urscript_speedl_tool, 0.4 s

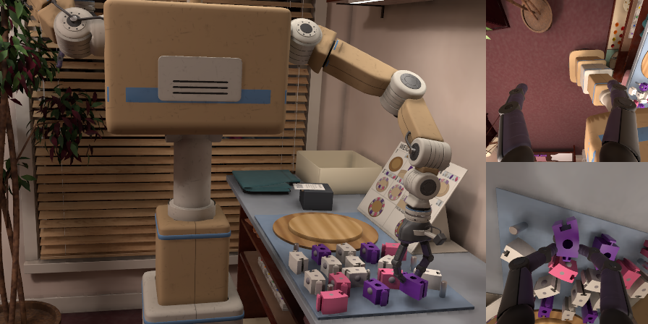R 432 559 1191, 0 100 -1, -91 0 -41, 28, tips 0 -21 145, 0 23 146. L -455 101 1561, 0 100 0, 98 0 21, 126, tips 0 75 146, 0 -74 147. Base. Camera 1390, 1 23 97, 100 -4 0

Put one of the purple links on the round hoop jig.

speedl(in_tool([-0.093, 0.015, -0.105, 0.00, -0.02, 0.07]), a=5) # right
rq_move(229) # right
set_thumb([0.000, 0.003, -0.001]) # right
set_index([0.000, -0.005, -0.003]) # right
speedl(in_tool([0.000, 0.000, 0.000, 0.00, 0.00, 0.00]), a=5) # left
rq_move(0) # left
set_thumb([0.000, 0.000, 0.000]) # left
set_index([0.000, 0.000, 0.000]) # left
set_base([0.000, 0.000, 0.000])
